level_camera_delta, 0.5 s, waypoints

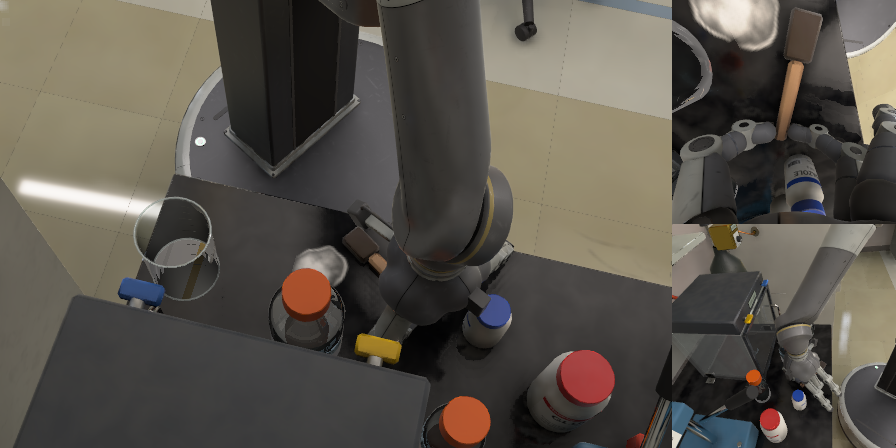R 123 915 313, 3 100 4, 66 -5 75, 14, tips 0 -22 157, 30 116 164, 0 15 160, -30 116 164. Camera 920, 3 91 41, 100 -3 0

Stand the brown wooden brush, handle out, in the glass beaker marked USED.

R491448513503504504496t500502500i500500500m500499500r500500500
